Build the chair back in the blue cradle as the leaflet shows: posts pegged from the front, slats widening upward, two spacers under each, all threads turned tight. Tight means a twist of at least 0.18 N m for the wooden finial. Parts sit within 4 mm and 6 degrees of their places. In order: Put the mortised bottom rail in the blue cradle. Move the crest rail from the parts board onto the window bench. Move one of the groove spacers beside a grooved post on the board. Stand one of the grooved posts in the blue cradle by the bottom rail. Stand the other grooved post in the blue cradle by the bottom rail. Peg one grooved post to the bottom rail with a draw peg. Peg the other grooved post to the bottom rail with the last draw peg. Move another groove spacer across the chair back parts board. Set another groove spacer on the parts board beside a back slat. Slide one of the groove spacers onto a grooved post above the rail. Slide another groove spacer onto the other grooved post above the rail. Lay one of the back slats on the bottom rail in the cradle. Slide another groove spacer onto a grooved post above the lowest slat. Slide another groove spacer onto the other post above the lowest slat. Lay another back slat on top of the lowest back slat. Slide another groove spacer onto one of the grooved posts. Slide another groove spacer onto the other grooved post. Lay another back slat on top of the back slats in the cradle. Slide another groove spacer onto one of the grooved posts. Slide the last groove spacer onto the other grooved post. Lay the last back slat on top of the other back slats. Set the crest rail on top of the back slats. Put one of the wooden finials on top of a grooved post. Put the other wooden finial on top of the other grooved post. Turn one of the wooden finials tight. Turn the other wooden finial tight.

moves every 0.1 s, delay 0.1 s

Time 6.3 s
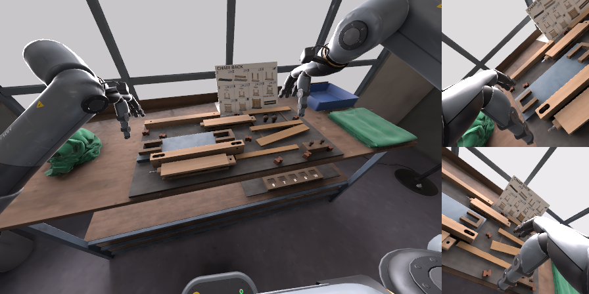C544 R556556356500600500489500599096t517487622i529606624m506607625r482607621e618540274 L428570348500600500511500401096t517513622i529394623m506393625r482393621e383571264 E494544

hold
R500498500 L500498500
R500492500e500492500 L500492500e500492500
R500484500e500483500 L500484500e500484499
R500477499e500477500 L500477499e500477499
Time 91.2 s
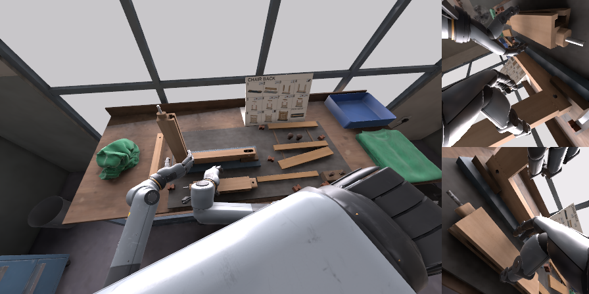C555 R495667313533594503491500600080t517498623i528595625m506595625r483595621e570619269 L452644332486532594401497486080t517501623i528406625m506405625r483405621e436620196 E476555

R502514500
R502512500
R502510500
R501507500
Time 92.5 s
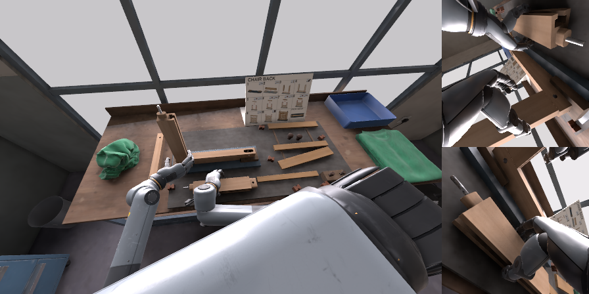C555 R496675313533594503491500600067t517505623i527589625m506589625r483591621e570619268 L452644332486532594401497486080t517501623i528406625m506405625r483405621e436620196 E476555

Rt500500501i500495500m500495500r500496500
R500500500t500499500i500495500m500495500r500496500
Ri500495500m500495500r500496500
Rt500499500i500499500m500495500r500495500
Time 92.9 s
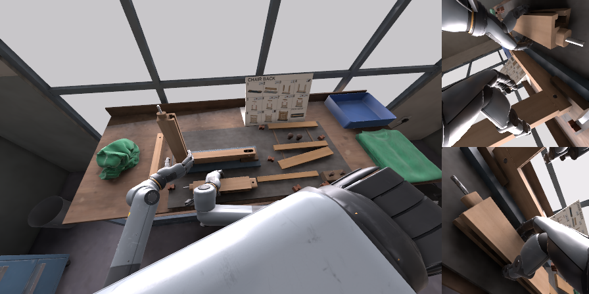C555 R496675313533594503491500600060t517507624i527583625m506583625r484586621e570619268 L452644332486532594401497486080t517501623i528406625m506405625r483405621e436620197 E476555

Rt500506500i500497500m500499500r501492500
Rt501520499i499490499m500496499 L500500499
Rt502533495i499483497m500493498r500496499
Rt502535494i499482497m500491498r500495499
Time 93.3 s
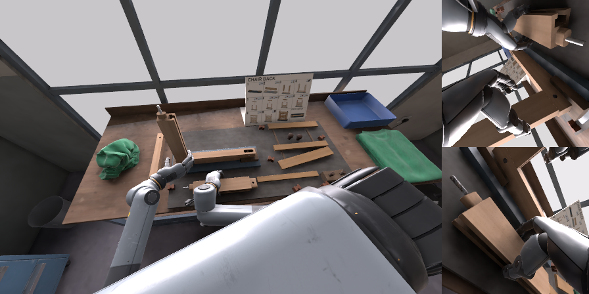C555 R496675313533594503491500600057t517508624i527581625m506581625r484581622e570619268 L452644332486532594401497486080t517501623i528406625m506405625r483405621e436620196 E476555

Rt502535493i498479497m500488498
Rt503534493i498479496
hold
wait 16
R500495500 L492496494496499498500
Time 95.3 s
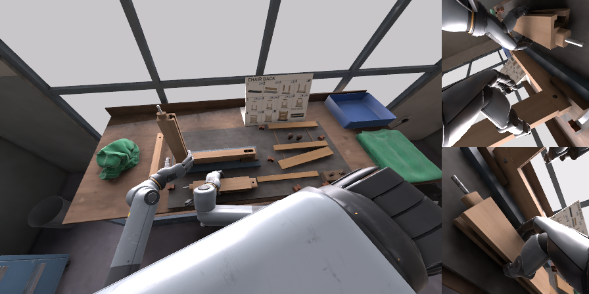C555 R496675313533594503491500600054t517510623i527580625m506581625r484581621e570619268 L452644332486532594401497486080t517501623i528406625m506405625r483405621e436620196 E476555

R500490500e501499504 L483492486491498496500
R500483500 L473489478485496494500
R499477499 L465488472481494493500e498496489
R499474499 L461489468478491492500e497496489
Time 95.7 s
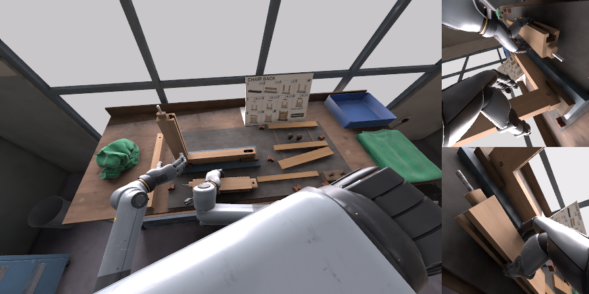C555 R496671313533595503491500600054t517510623i527580625m506581625r484581621e571619269 L444641324485548587402501482080t517501623i528406625m506405625r483405621e435619193 E476555

R500474500 L459492466477489492500e492496491
R500480500 L457496466477488493500e490496493
R500485501 L457499467477486493500e490496496
R502486503501503502500 L458501467477484493500e490496498
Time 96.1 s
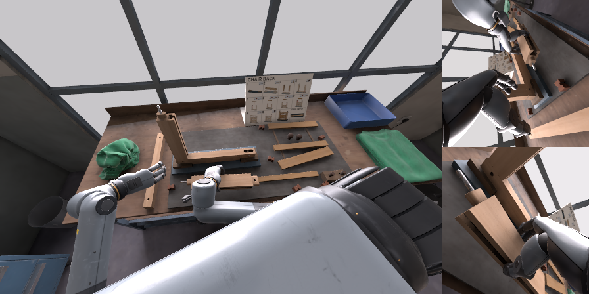C555 R496662313532595503491500600053t517510623i527580625m506581625r484581621e571619270 L426639309480575563406504466080t517501623i528406625m506405625r483405621e432618189 E476555

R506483506503507506500 L458502467477482493500e489497500
R512478510505511510500 L457503467477480494500e488497501
R516472513507515513500 L457504467478479495500e488497502
R519469515508517515500 L458503468479478495500e488497503
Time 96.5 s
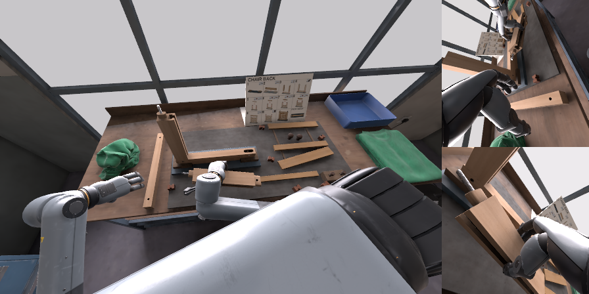C555 R500654317522597505504494600053t517510623i527580625m506581625r484581621e574618268 L408640294475592529419497441080t517501623i528406625m506405625r483405621e428616188 E476555

R519469515509517515500 L461503470480478496500e488497504
R519470515509517515500 L468502476484482497500
R519472515509517515500 L477501483489487498500
R519473515509518514500 L488500491494493499500
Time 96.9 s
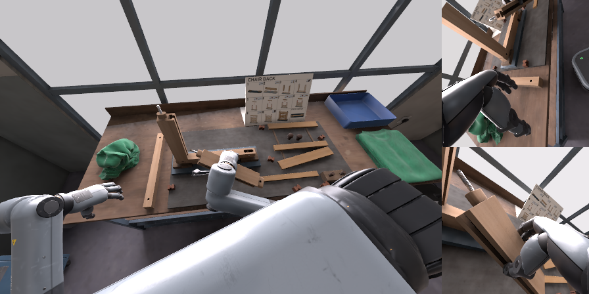C555 R507641324501599514532486594053t517510623i527580625m506581625r484581621e580616262 L393642281478597498438484423080t517501623i528406625m506405625r483405621e423615189 E476555

R519474515510518514500
R519476515510517515500
R520478514510517515500
R520479514511517514500e504498488
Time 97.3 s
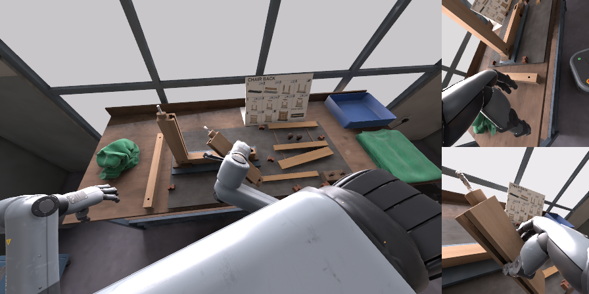C555 R515630331484594530558484580053t517510623i527580625m506581625r484581621e582615255 L391642279478597494441482421080t517501623i528406625m506405625r483405621e422614190 E476555

R519480514511517514500e502498490
R519481515511517514500
R520483515512517514500
R520484515513516514500
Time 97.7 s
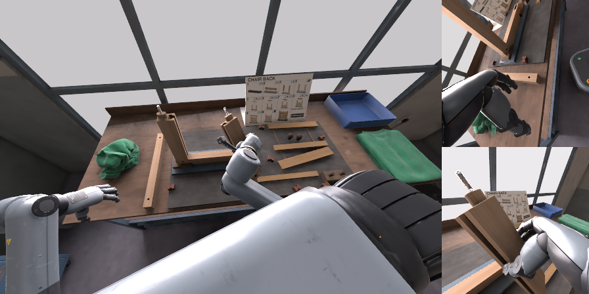C555 R523622338475583550579488560053t517510623i527580625m506581625r484581621e583614250 L391642279478597494441482421080t517501623i528406625m506405625r483405621e422614190 E476555

R519486514513516514500
R519487514513516514500m500487496
R520489515513516513500e495501494
R520490515514515513500e496501496
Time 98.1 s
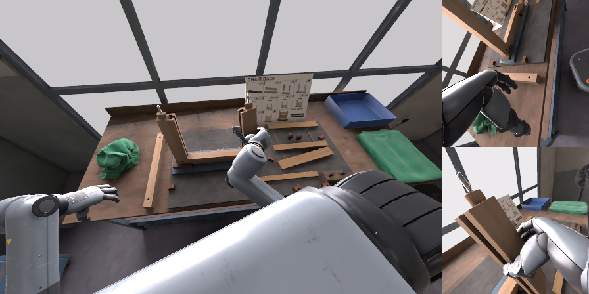C555 R532616345474566570593497538053t517510623i527580625m506581625r484581621e581615244 L391642279478597494441482421080t517501623i528406625m506405625r483405621e422615190 E476555

R519491515515515513500e494502496
R519493515515515513500
R518494514514513512500
R514496511512510509500
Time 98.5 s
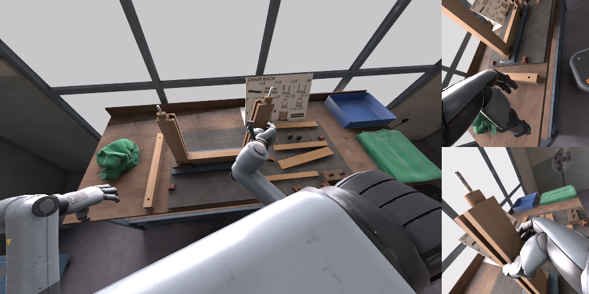C555 R540612353480544588598510517053t516510623i527580625m506581625r484581621e578615242 L391642279478597494441482421080t517501623i528406625m506405625r483405621e421614189 E476555

R510497508509507506500
R505498504505504504500
hold
R500498499500501500500
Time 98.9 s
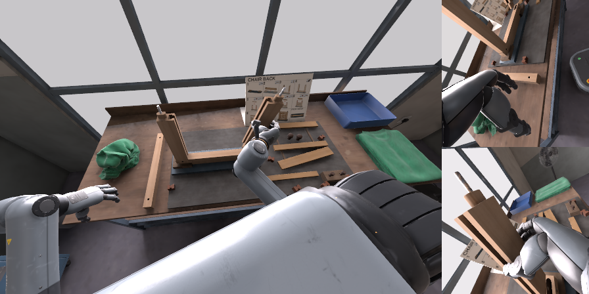C555 R544611356485533593598517510053t516510623i527580625m506581625r484581621e576616242 L391642279478597494441482421080t517501623i528406625m506405625r483405621e422614189 E476555

hold
hold
hold
hold
R499502498497501499500
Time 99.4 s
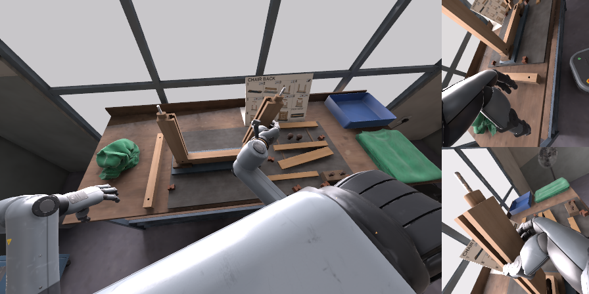C555 R544611356486533593598516509053t516510623i527580625m506581625r484581621e576617242 L391642279478597494441482421080t517501623i528406625m506405625r483405621e422614189 E476555

R498506498495501498500
R499508498
R500507499499501500500
R504505500
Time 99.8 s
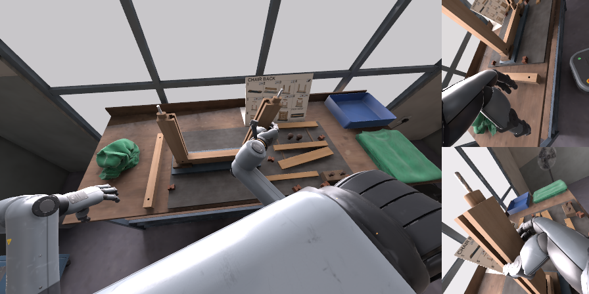C555 R544613355488538592599515507053t516510623i527580625m506581625r484581621e575617242 L391642279478597494441482421080t517501623i528406625m506405625r483405621e422614189 E476555

R507502500500500500500e506498500
R507501500500500499500e508497500
R504500500500500497500
R496500499500500494500
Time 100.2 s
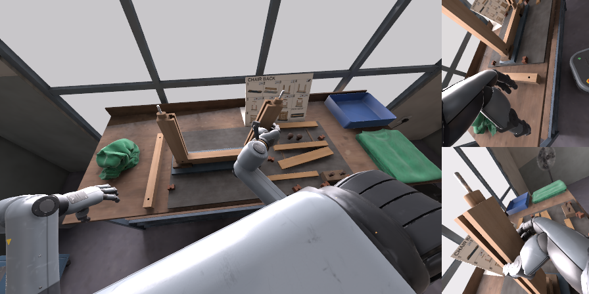C555 R546615356488538592599514507053t516510623i527580625m506581625r484581621e576616242 L391642279478597494441482421080t517501623i528406625m506405625r483405621e421615190 E476555

R489500498501500492500
R484500498502500490500
R483501498501500490500
R488502498501500494500
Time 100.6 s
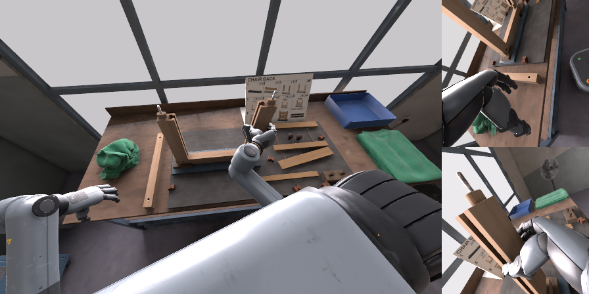C555 R542615355493538592600502507053t518510623i527580625m506580624r484580621e575617245 L391642279478597494441482421080t517501623i528406625m506405625r483405621e422614190 E476555

R495502499
R499501499
hold
hold
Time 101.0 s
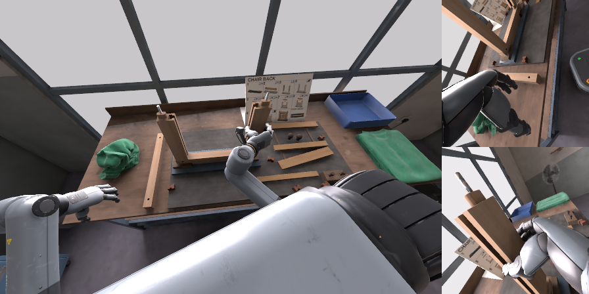C555 R539616355494538592600499507053t517510623i527580625m506580624r484581621e573618246 L391642279478597494441482421080t517501623i528406625m506405625r483405621e422614189 E476555

hold
R500496500
R500493500
R499490499
R500488499500500501500
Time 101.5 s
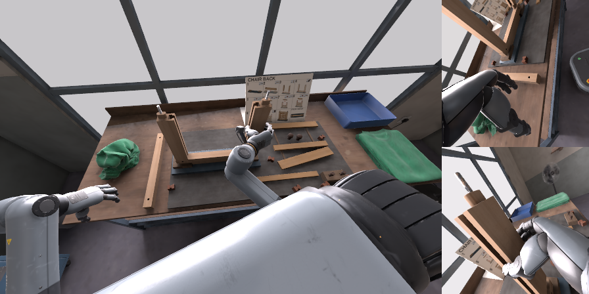C555 R539615355494538592600499507053t517510623i527580625m506580624r484581621e573618246 L391642279478597494441482421080t517501623i528406625m506405625r483405621e422615189 E476555

R502488500500500503500
R505490500499500505500
R508493500499500507500e503499498
R511495500499500509500
